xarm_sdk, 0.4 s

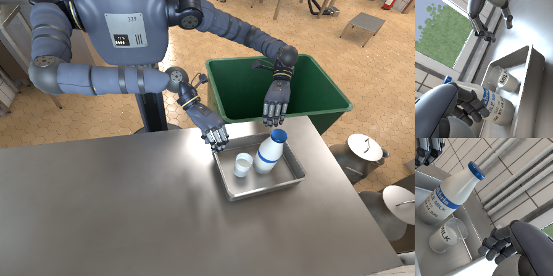R 545 241 131, 34 8 -94, 68 67 31, 37, tips 15 21 124, 21 73 125, 4 73 125, -12 74 122, -27 76 109. L 467 465 120, 40 6 -92, -72 65 -26, 39, tips 15 -20 124, 21 -73 125, 4 -74 125, -12 -74 121, -27 -76 109. Camera 894 120 651, -57 16 -80, 19 98 6
right.set_servo_cartesian([544.9, 240.7, 130.8, 161.8, 10.0, 131.3])
right.set_gripper_position(331)
right.move_thumb(15.1, 21.1, 124.1)
right.move_index(21.0, 73.5, 125.2)
right.move_middle(4.0, 73.4, 125.1)
right.move_ring(-12.4, 74.2, 121.8)
right.move_little(-27.3, 76.0, 109.1)
left.set_servo_cartesian([467.3, 465.4, 120.4, -163.9, 17.5, -127.1])
left.set_gripper_position(342)
left.move_thumb(15.0, -19.8, 124.4)
left.move_index(20.6, -73.3, 125.3)
left.move_middle(4.0, -73.6, 125.2)
left.move_ring(-12.4, -74.2, 121.2)
left.move_little(-27.3, -76.4, 109.2)

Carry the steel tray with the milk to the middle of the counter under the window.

right.set_servo_cartesian([551.4, 247.1, 119.0, 155.0, 20.4, 154.6])
right.set_gripper_position(338)
right.move_thumb(15.2, 20.3, 124.2)
right.move_index(20.9, 73.8, 124.7)
right.move_middle(4.1, 73.6, 125.2)
right.move_ring(-12.4, 74.0, 121.8)
right.move_little(-27.3, 75.9, 109.1)
left.set_servo_cartesian([469.3, 524.9, 115.8, -170.4, 29.2, -152.9])
left.set_gripper_position(340)
left.move_thumb(15.2, -19.9, 124.4)
left.move_index(20.6, -73.5, 125.3)
left.move_middle(3.5, -73.2, 124.8)
left.move_ring(-12.4, -74.3, 121.2)
left.move_little(-27.3, -76.6, 109.2)
